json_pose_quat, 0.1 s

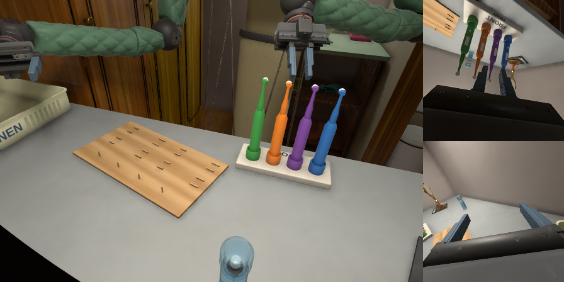R 838 -161 217, 55 83 -14, 83 -55 0, 110. L 400 302 210, 65 41 -64, -54 84 -1, 26. Camera 1000 456 419, -68 -45 -58, -57 82 3
{"right": {"position": [0.838, -0.161, 0.217], "rotation": [0.311, -0.663, -0.358, -0.579], "gripper": 0.110}, "left": {"position": [0.400, 0.302, 0.210], "rotation": [0.408, -0.254, 0.869, 0.116], "gripper": 0.026}}

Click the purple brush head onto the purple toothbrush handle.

{"done": true}
